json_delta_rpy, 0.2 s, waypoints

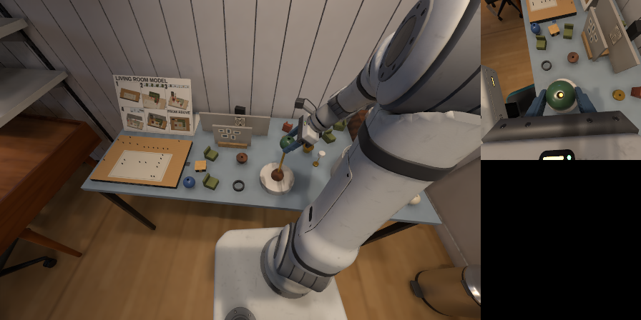R 424 -50 267, 16 48 -86, 95 -30 1, 54. Base. Camera -2 146 752, 60 -3 -80, -6 -100 0

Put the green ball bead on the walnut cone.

{"arm": {"position": {"x": -1.0, "y": 0.1, "z": -4.2}, "grip": 0.41}, "base": {"forward": -0.2, "left": 0.0, "turn_left": 0.0}}
